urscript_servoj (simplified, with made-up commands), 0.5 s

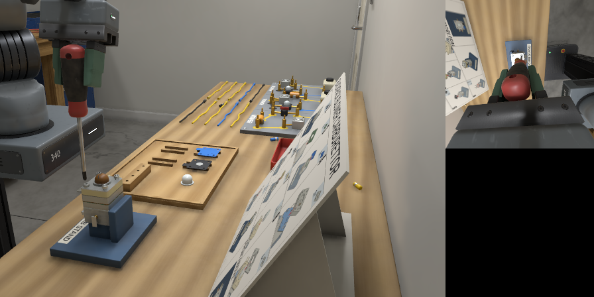R joints 34 6 108 -16 57 61, 386 -274 1092, 1 -29 -96, -100 -5 0, 32. Torso joints 504. Base. Camera 707 -832 1221, -18 92 -36, 98 20 1
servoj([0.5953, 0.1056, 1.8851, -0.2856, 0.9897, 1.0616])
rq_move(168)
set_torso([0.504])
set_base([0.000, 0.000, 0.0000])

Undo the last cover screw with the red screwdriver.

servoj([0.5845, 0.3277, 1.5952, -0.2643, 1.3779, 2.1633])
rq_move(255)
set_base([0.000, 0.000, -0.0006])
